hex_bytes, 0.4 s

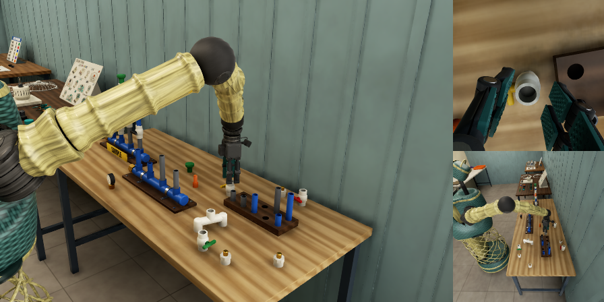R 33 639 1367, 0 100 0, 25 0 -97, 44. Base. Camera 720, 1 36 93, 100 -3 0

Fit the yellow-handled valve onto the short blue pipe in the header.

7F88038E48008008009BA800800800
